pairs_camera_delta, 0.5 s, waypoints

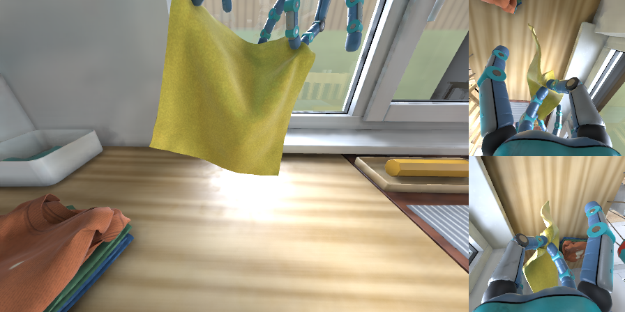R 97 -171 254, -18 90 41, -76 14 -64, 2, tips 0 -8 120, 75 0 122, 0 7 119, -75 0 122. L -57 -216 229, 0 81 58, -81 -34 48, 1, tips 0 9 120, 75 0 122, 0 -6 119, -75 0 121. Base. Head 0 30. Camera 274, 0 -86 -50

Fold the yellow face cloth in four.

R: position x=-9 y=+8 z=+1 rotation rx=+5.8 ry=-7.3 rz=+7.6 grip=-2 thumb thumb_x=+0 thumb_y=+12 thumb_z=-8 middle middle_x=+0 middle_y=-16 middle_z=-11 ring ring_x=+0 ring_y=+0 ring_z=+0 | L: position x=+0 y=-11 z=-18 rotation rx=-2.9 ry=+0.1 rz=+0.0 grip=-1 thumb thumb_x=+0 thumb_y=-11 thumb_z=-7 index index_x=+0 index_y=+0 index_z=+0 middle middle_x=+0 middle_y=+16 middle_z=-11 ring ring_x=+0 ring_y=+0 ring_z=+0 | base forward=+0 left=+0 turn_left=+0.0 | head pan=+0.0 tilt=-0.1
